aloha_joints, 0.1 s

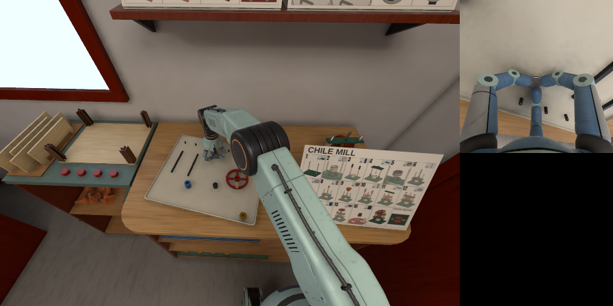R joints -28 64 52 -3 59 -50, 585 322 7, 1 1 -100, 18 98 1, 16, tips 0 -17 132, 13 8 132, -13 7 132. Torso joints 304. Base. Camera 46 214 701, 63 3 -77, 5 -100 0
[-0.491, 1.110, 0.912, -0.052, 1.022, -0.873, 0.11, 0.000, -0.017, 0.132, 0.013, 0.008, 0.132, -0.013, 0.007, 0.132, 0.304, 0.000, 0.000, 0.000]

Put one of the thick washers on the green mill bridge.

[-0.491, 1.112, 0.910, -0.052, 1.022, -0.873, 0.01, 0.000, -0.014, 0.130, 0.009, 0.006, 0.130, -0.009, 0.004, 0.129, 0.304, 0.000, 0.000, 0.000]
